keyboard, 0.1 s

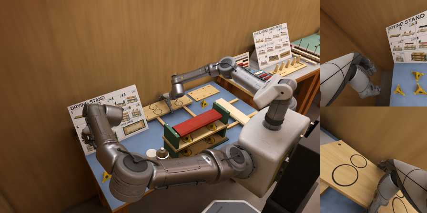R 34 1065 1335, -2 100 2, -54 -3 84, 104, tips 8 -14 130, 26 129 125, 7 127 127, -12 128 122. L -288 803 750, 1 100 0, 96 0 -30, 39, tips 14 -23 134, 26 -78 135, 7 -79 135, -10 -43 71. Base. Camera 1085, 0 62 78, 100 1 0

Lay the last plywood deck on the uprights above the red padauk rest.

L> x1
